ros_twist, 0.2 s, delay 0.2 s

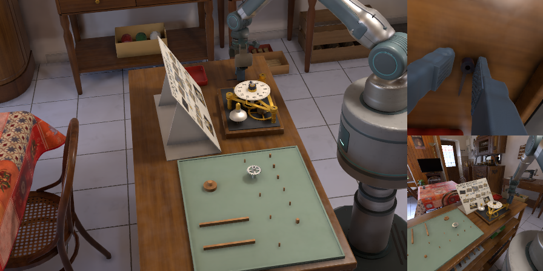R 522 -367 16, -1 11 -99, -12 99 11, 28. Base. Camera 555 1607 1242, 5 -79 -61, -100 -3 -5

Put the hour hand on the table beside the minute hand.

twist: {linear: {x: -0.013, y: 0.148, z: 0.132}, angular: {x: 0.00, y: 0.00, z: -0.98}}
gripper: {position: 0.028}
cmd_vel: {linear: {x: 0.000, y: 0.000}, angular: {z: 0.00}}
